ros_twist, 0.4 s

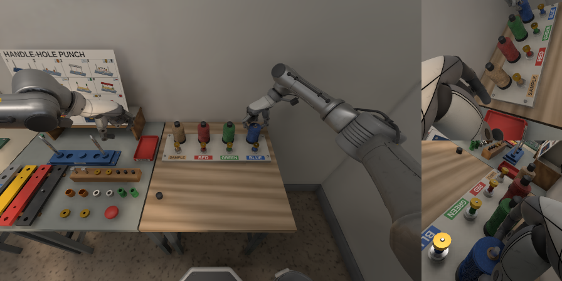R 703 -197 96, -15 0 -99, -8 100 1, 30, tips 14 18 124, 16 81 124, 7 49 67, -12 47 60. L 548 301 223, 0 0 -100, -71 71 0, 24, tips 15 -23 122, 17 -79 124, 7 -47 80, -11 -43 71. Base. Head 0 48. Camera 135 1 649, 67 0 -75, 0 -100 0

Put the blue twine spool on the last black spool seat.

right_twist: {linear: {x: 0.002, y: 0.001, z: 0.001}, angular: {x: 0.00, y: 0.00, z: 0.00}}
right_gripper: {position: 0.034}
right_thumb: {thumb_x: -0.002, thumb_y: -0.032, thumb_z: 0.011}
right_index: {index_x: -0.004, index_y: 0.031, index_z: 0.011}
right_middle: {middle_x: 0.000, middle_y: 0.000, middle_z: 0.000}
right_ring: {ring_x: 0.000, ring_y: 0.000, ring_z: 0.000}
left_twist: {linear: {x: 0.000, y: 0.000, z: 0.000}, angular: {x: 0.00, y: 0.00, z: 0.00}}
left_gripper: {position: 0.024}
left_thumb: {thumb_x: 0.000, thumb_y: 0.000, thumb_z: 0.000}
left_index: {index_x: 0.000, index_y: 0.000, index_z: 0.000}
left_middle: {middle_x: 0.000, middle_y: 0.000, middle_z: 0.000}
left_ring: {ring_x: 0.000, ring_y: 0.000, ring_z: 0.000}
cmd_vel: {linear: {x: 0.000, y: 0.000}, angular: {z: 0.000}}
head: {pan: 0.00, tilt: 0.00}
